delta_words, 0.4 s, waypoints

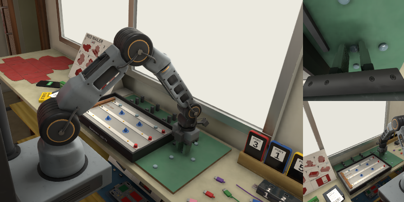R 171 667 871, 0 100 0, 69 0 -72, 24. Base. Camera 698, 3 47 88, 100 -6 0

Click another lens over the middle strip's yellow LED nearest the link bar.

R down 6 tipaway 0 B500500500
